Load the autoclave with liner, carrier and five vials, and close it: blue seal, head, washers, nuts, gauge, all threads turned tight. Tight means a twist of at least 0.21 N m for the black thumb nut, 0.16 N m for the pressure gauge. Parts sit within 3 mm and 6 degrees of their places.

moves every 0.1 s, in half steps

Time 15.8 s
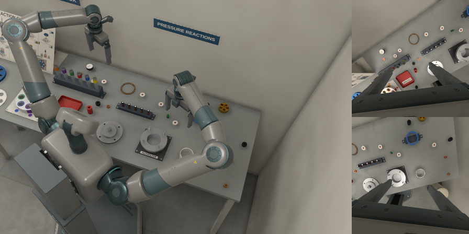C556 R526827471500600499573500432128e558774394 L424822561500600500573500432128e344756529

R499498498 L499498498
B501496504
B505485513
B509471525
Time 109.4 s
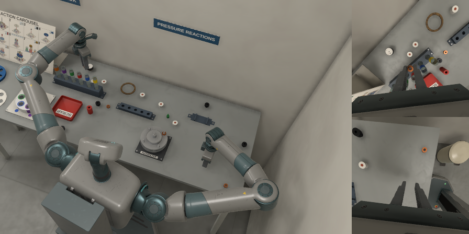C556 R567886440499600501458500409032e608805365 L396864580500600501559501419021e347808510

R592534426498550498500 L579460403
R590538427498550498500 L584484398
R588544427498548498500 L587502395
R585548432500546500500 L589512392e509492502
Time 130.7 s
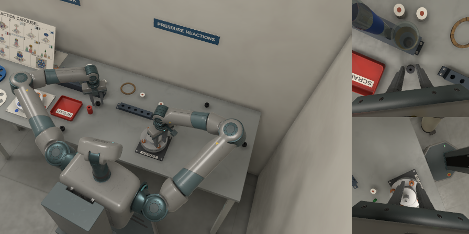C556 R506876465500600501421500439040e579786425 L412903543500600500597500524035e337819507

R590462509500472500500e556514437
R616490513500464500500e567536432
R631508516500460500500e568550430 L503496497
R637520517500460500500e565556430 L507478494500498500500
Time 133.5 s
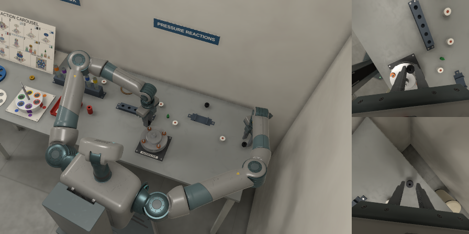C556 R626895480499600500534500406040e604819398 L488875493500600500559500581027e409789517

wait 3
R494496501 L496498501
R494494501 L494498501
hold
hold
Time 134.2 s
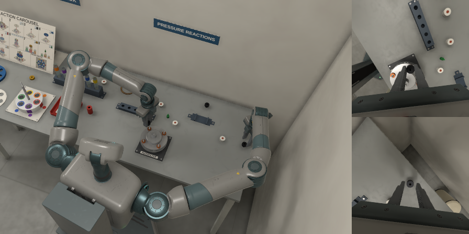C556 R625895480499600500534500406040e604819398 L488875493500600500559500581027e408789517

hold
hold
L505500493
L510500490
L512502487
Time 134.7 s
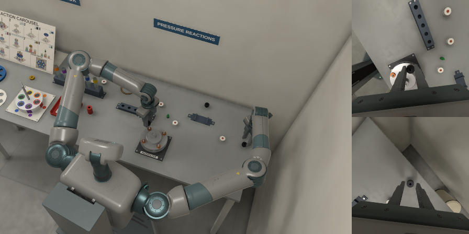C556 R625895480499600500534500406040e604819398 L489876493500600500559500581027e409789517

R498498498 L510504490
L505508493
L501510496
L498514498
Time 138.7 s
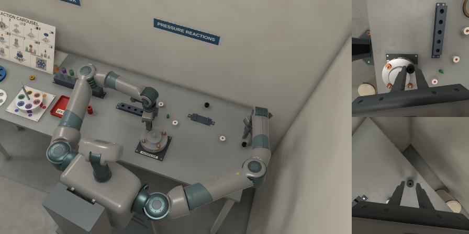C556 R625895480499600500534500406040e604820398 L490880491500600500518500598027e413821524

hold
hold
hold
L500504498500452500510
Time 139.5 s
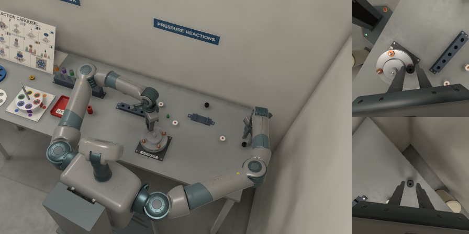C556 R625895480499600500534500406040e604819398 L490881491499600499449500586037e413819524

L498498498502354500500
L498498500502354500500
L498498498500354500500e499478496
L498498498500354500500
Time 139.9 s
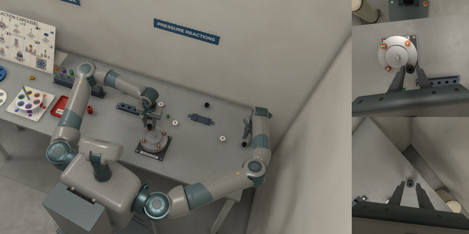C556 R625895480499600500534500406040e604819398 L491881491500600500402500518037e412816524

L498498498500354500500
L498498498500354500500
L498498500500354500500
L498498500500352500500e501476496
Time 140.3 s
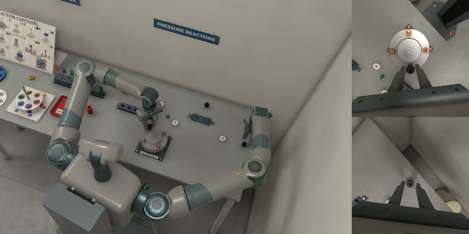C556 R625895480499600500534500406040e604819398 L491881491500600499421500438037e412813523

L498498500502352500500
L498498498502354500500
L498498498500354500500
L498498498500354500500e501480496
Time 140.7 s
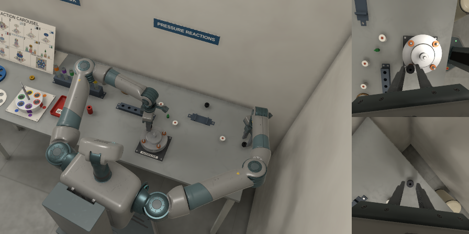C556 R625895480499600500534500406040e604819398 L491881491500600500494500400037e412808522

L498498498500354500500
L498498498500354500500
L498498498500354500500e501474494
L496500499500354498500
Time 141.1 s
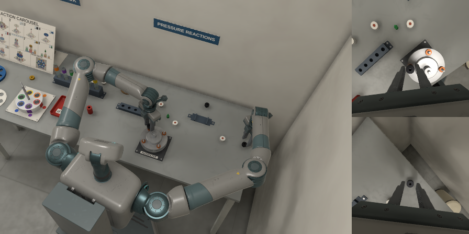C556 R625895480499600500534500406040e604819398 L491881491500600500571500430037e412804521

L496498501500354500500
L496498499500354500500e502472491
L498498500500352500500
L498498498502354500500
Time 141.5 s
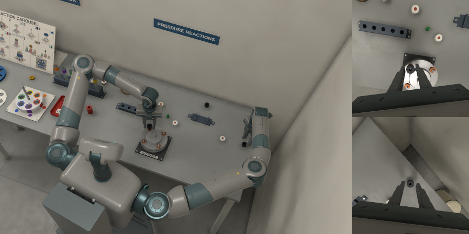C556 R625895480499600500534500406040e604819398 L490881491499600500600501507037e412799520

L498498498500354500500
L498498498500356500500e504470489
L498498500500420498500
L498498498500512498474
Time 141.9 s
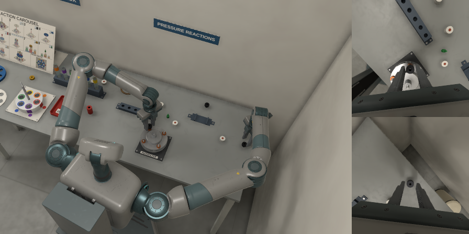C556 R625895480499600500534500406040e604819398 L491881491500600500574500568037e412794518

L498500498500592500500
L498500498500630500500e501532512
L498500498500642500500
L498500498500644500500
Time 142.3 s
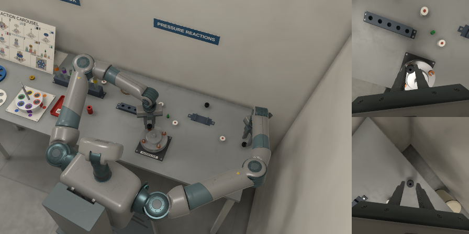C556 R625895480499600500534500406040e604819398 L491881491500600500600500503027e412798520

L498500498500644500500
L498500498500644500500e502530508
L498500498500644500500
L498500498500646500500
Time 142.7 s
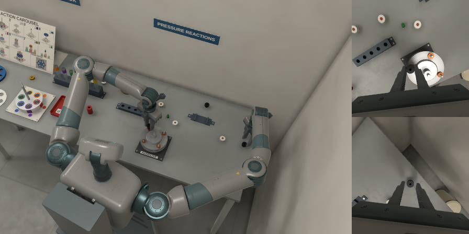C556 R625895480499600500534500406040e604819398 L491881491500600500569500428027e412803521

L498500498500646500500
L498500498500646500500e503528505
L498500498500644500500
L498500498500644500500
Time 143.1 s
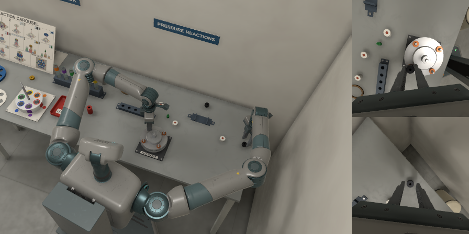C556 R625895480499600500534500406040e604819398 L491881491500600500493500400027e412807522

L498500498500644500500
L498500498500644500500e503528505
L498500498500644500500
L498500498500644500500
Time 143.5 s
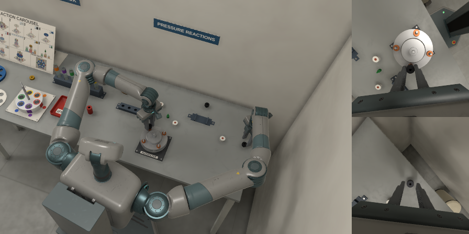C556 R625895480499600500534500406040e604819398 L491881491500600500421500439027e412812523

L498500498500644500500e505524503
L498500498500646500500
L498500498500646500500
L498500498500644500500e503522503
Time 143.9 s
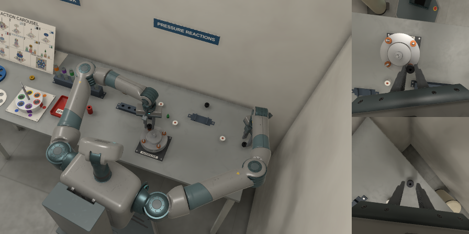C556 R625895480499600500534500406040e604819398 L491881491500600500402500518027e412816524

L498500498500644500500
L498500498500644500500
L498500498500644500500e504518501
L498500498500644500500
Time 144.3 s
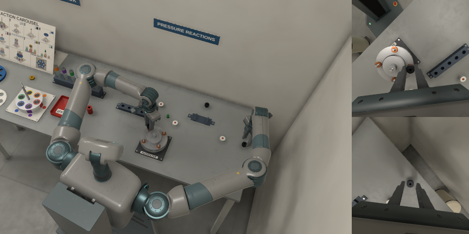C556 R625895480499600500534500406040e604819398 L490881491500600500447500585027e412819524

L498500498500644500500
L498500500500644500500
L498500498500612500500
L498500498500566500500
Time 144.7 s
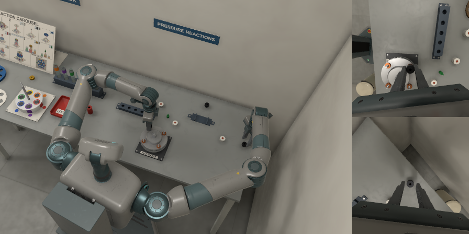C556 R625895480499600500534500406040e604819398 L490881491500600500519500598027e413822524

hold
L498500498500508500500
hold
hold
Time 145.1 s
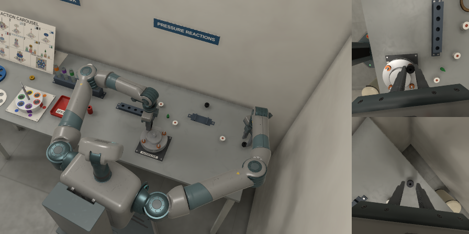C556 R625895480499600500534500406040e604819398 L490881491500600500526500597027e413822524

hold
L498500498500454500510e498492500
L498500498500406500509
L498498500500370500500
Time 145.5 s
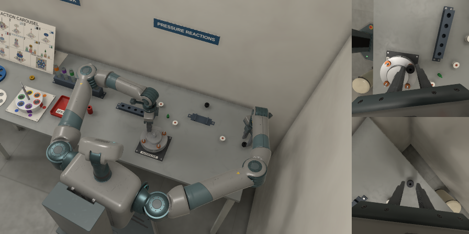C556 R625895480499600500534500406040e604819398 L491881491500600500495500600037e413821524

L498498500500358500500e496484499
L498498500502356500500
L498496498502356500500
L498498498500356500500
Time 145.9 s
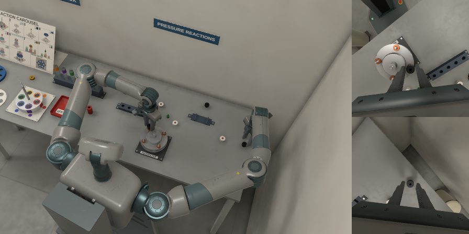C556 R625895480499600500534500406040e604819398 L491881491500600500423500564036e412818524

L498498498500356500500e498482498
L498498500500356500500
L498498498500356500500
L496498499500356500500e499478496
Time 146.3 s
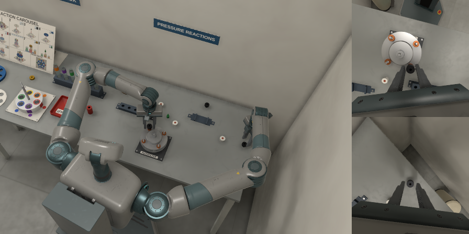C556 R625895480499600500534500406040e604819398 L491881491500600500400500496036e412815524

L498498498500356500500
L498498498500354500500
L498498498500354500500
L498498500500356500500
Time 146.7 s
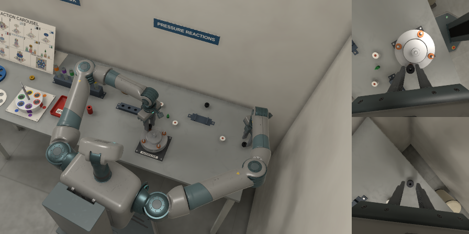C556 R625895480499600500534500406040e604819398 L491881491500600500445500417036e412811523

L496498501500356500500e499480496
L498498500500356500500
L498498498500356500500
L497500497500356500500e503474493
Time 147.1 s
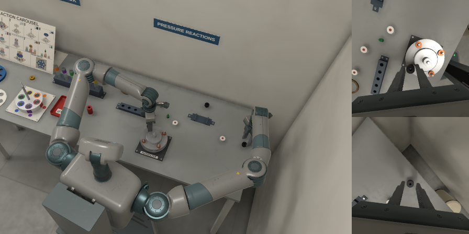C556 R625895480499600500534500406040e604819398 L491881491500600500525500403036e412808522

L498498498500356500500
L498498498500356500500
L498498498500356500500
L498498498500356500500e503474493
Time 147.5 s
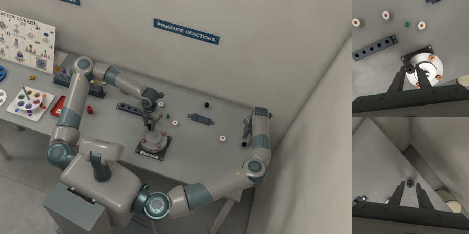C556 R625895480499600500534500406040e604819398 L491881491500600500583500444036e412803521

L496498501500354500500
L496498501500354500500
L498498500500356500500
L498498498500356500500e504470489
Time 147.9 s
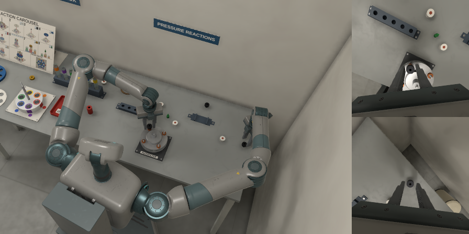C556 R625895480499600500534500406040e604819398 L491881491500600500594500535036e412798520

L498498498502372500500
L498498498502448500500
L498498498500538500474
L498498498500608498500
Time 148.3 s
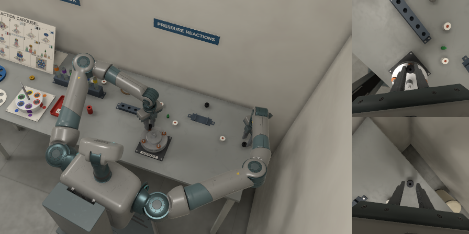C556 R625895480499600500534500406040e604819398 L491881491499600500579500561027e413795518

L498500500500636498500e495536513
L498500500500644500500
L498500500500644500500
L498500500500644500500e502530508
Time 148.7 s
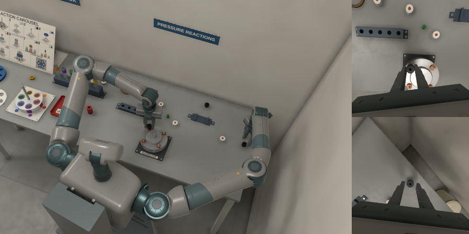C556 R625895480499600500534500406040e604819398 L490881491500600500597500476027e412801520

L498500500500644500500
L498500500500644500500
L498500500500644500500
L498500500500644500500e500530508
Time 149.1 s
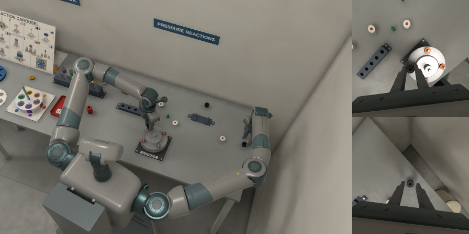C556 R625895480499600500534500406040e604819398 L490881491500600500547500412027e411806522

L498500500500644500500
L498500500500644500500
L498500500500644500500e503522503
L498500498500646500500
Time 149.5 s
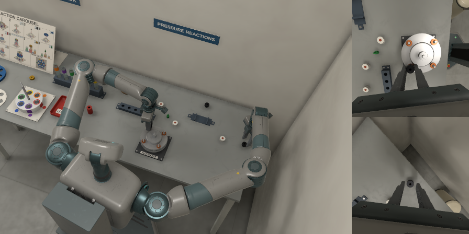C556 R625895480499600500534500406040e604819398 L490881491500600500466500406027e411810523

L498500498500646500500
L498500498500644500500
L498500498500644500500
L498500498500644500500e505522503
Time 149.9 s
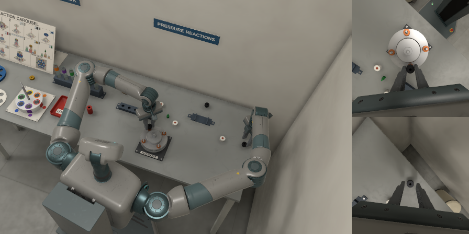C556 R625895480499600500534500406040e604819398 L490881491500600500407500462027e411814523

L498500498500646500500
L498500498500644500500
L498500498500644500500
L498500498500644500500e508516500
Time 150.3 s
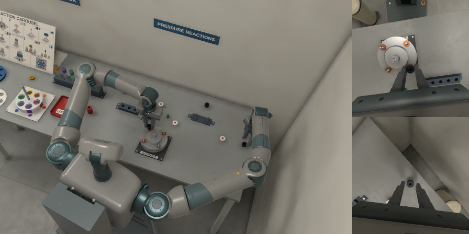C556 R625895480499600500534500406040e604819398 L491881491500600500410500543027e412817524

L498500498500646500500
L498500498500646500500
L498500498500644500500
L498500498500644500500
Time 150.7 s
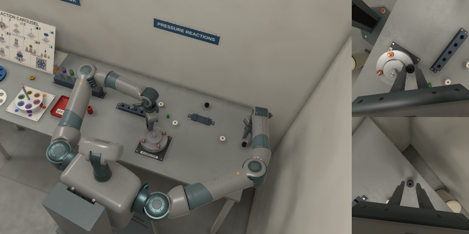C556 R625895480499600500534500406040e604819398 L491881491500600500472500596027e413820524

L496500499500636500500e502518502
L496500499500598500500
L496500499500554500500
hold
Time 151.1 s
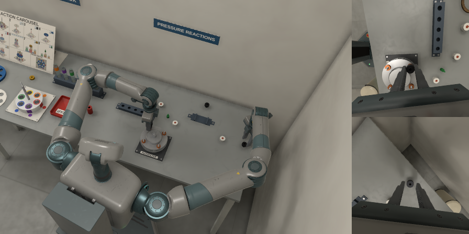C556 R625895480499600500534500406040e604819398 L491881491500600500525500597027e413822524

hold
hold
hold
L498500498500452500510e498478498
